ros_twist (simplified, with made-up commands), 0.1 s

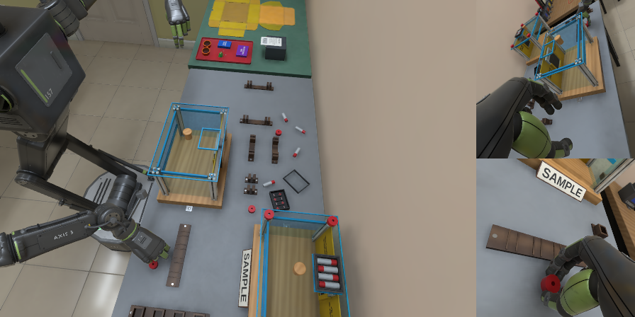R 446 -382 26, -1 0 -100, 91 -41 0, 19, tips 16 26 125, 24 61 125, 6 61 126, -10 40 60, -21 40 54. L 394 335 313, 4 -8 -100, -42 90 -9, 44, tips 16 -18 124, 24 -76 125, 7 -76 125, -10 -40 66, -21 -39 60. Base. Camera 701 -570 892, -3 55 -83, 100 9 3

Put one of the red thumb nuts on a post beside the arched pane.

right_twist: {linear: {x: 0.004, y: 0.003, z: 0.224}, angular: {x: -0.03, y: 0.06, z: 0.49}}
right_gripper: {position: 0.004}
right_thumb: {thumb_x: -0.007, thumb_y: -0.012, thumb_z: -0.003}
right_index: {index_x: 0.000, index_y: 0.000, index_z: 0.000}
right_middle: {middle_x: 0.000, middle_y: 0.000, middle_z: 0.000}
right_ring: {ring_x: 0.001, ring_y: 0.010, ring_z: -0.017}
right_little: {little_x: 0.000, little_y: 0.005, little_z: -0.013}
left_twist: {linear: {x: 0.000, y: 0.000, z: 0.000}, angular: {x: 0.00, y: 0.00, z: 0.00}}
left_gripper: {position: 0.044}
left_thumb: {thumb_x: 0.000, thumb_y: 0.000, thumb_z: 0.000}
left_index: {index_x: 0.000, index_y: 0.000, index_z: 0.000}
left_middle: {middle_x: 0.000, middle_y: 0.000, middle_z: 0.000}
left_ring: {ring_x: 0.000, ring_y: 0.000, ring_z: 0.000}
left_little: {little_x: 0.000, little_y: 0.000, little_z: 0.000}
cmd_vel: {linear: {x: 0.000, y: 0.000}, angular: {z: 0.00}}
